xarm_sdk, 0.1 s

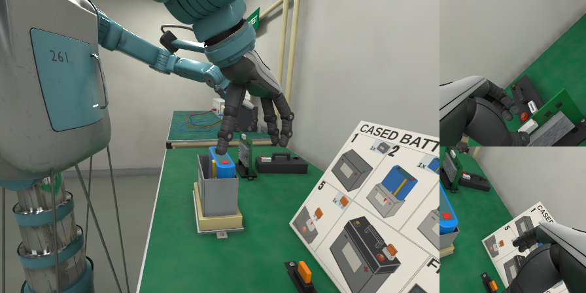R 507 -180 254, 0 0 -100, 83 56 0, 96, tips 15 -12 123, 21 106 124, 4 106 125. L 543 335 174, 3 0 -100, -98 -18 -3, 29, tips 15 -25 124, 21 -69 126, 4 -69 125. Base. Camera 457 -538 345, -1 96 -27, 100 1 2
right.set_servo_cartesian([506.7, -180.3, 253.6, 180.0, 0.1, 124.2])
right.set_gripper_position(850)
right.move_thumb(15.0, -12.0, 123.1)
right.move_index(21.2, 105.6, 124.3)
right.move_middle(4.1, 106.3, 125.3)
left.set_servo_cartesian([543.3, 335.0, 173.8, -178.1, -0.2, -79.7])
left.set_gripper_position(261)
left.move_thumb(14.9, -24.6, 124.2)
left.move_index(21.1, -68.8, 125.7)
left.move_middle(3.9, -69.4, 125.1)
base.move(0.0, 0.0, 0.0)

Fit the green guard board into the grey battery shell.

right.set_servo_cartesian([506.7, -180.2, 253.5, 180.0, 0.1, 124.3])
left.set_servo_cartesian([543.3, 335.0, 159.8, -178.1, -0.2, -79.7])
left.set_gripper_position(167)
left.move_thumb(14.9, -29.6, 124.2)
left.move_index(21.1, -63.0, 125.7)
left.move_middle(3.9, -64.5, 125.1)
base.move(0.1, -0.2, 0.0)
